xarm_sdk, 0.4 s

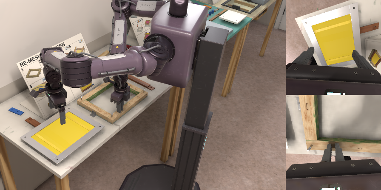R 275 29 42, 0 0 -100, -13 -99 0, 10. L 451 306 166, 0 0 -100, 81 -59 0, 110. Base. Camera -220 1226 1131, 24 -76 -61, -93 -35 7
right.set_servo_cartesian([275.2, 28.6, 42.5, 180.0, 0.1, -7.4])
right.set_gripper_position(80)
left.set_servo_cartesian([451.0, 305.7, 165.9, 180.0, 0.0, 54.1])
left.set_gripper_position(850)
base.move(0.0, 0.0, 0.0)

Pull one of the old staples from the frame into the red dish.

right.set_servo_cartesian([274.9, 29.0, 49.6, 180.2, 0.0, -7.5])
right.set_gripper_position(0)
left.set_servo_cartesian([450.9, 305.6, 166.0, 180.0, 0.0, 54.1])
base.move(0.0, -0.1, 0.0)
